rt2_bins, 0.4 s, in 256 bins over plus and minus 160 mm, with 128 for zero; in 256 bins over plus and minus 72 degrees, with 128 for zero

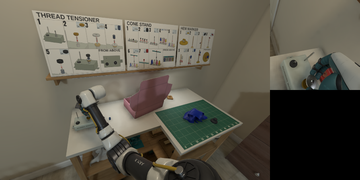R 626 -250 99, 0 0 -100, 98 21 0, 25, tips 16 26 124, 24 68 125, 6 66 125, -10 43 56, -22 41 51. Base. Head -48 28. Camera 99 -71 599, 54 -66 -52, -74 -66 7

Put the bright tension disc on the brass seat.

0 128 127 120 128 128 128 228 128 128 128 128 128 128 128 128 128 128 128 128 128 128 128 128 128 128 128 128
